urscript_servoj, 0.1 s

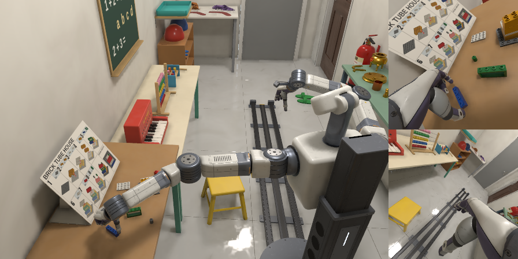R joints 100 22 -74 98 -114 98 -109, 563 -26 234, 0 0 -100, 100 0 0, 96, tips 15 -12 123, 21 106 124, 4 106 125, -13 107 122, -28 104 102. L joints 82 77 99 43 -52 -85 -86, 74 898 47, 0 0 -100, -80 -60 0, 50, tips 15 -2 124, 15 -91 126, 6 -44 74, -10 -40 66, -21 -39 60. Torso joints 502. Base. Camera -811 693 1076, 82 -14 -56, -18 -98 -2
servoj([1.7494, 0.3857, -1.2877, 1.7178, -1.9869, 1.7179, -1.9031]) # right
rq_move(0) # right
set_thumb([0.015, -0.012, 0.123]) # right
set_index([0.021, 0.106, 0.124]) # right
set_middle([0.004, 0.106, 0.125]) # right
set_ring([-0.013, 0.107, 0.122]) # right
set_little([-0.028, 0.104, 0.102]) # right
servoj([1.4235, 1.3481, 1.7214, 0.7478, -0.9078, -1.4797, -1.4966]) # left
rq_move(121) # left
set_thumb([0.015, -0.002, 0.124]) # left
set_index([0.015, -0.091, 0.126]) # left
set_middle([0.006, -0.044, 0.074]) # left
set_ring([-0.010, -0.040, 0.066]) # left
set_little([-0.021, -0.039, 0.060]) # left
set_torso([0.502])
set_base([0.000, 0.000, 0.0000])

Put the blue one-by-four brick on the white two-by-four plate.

servoj([1.4146, 1.3267, 1.7481, 0.7750, -0.9292, -1.4188, -1.4406]) # left
rq_move(122) # left
set_thumb([0.015, -0.003, 0.124]) # left
set_index([0.015, -0.092, 0.125]) # left
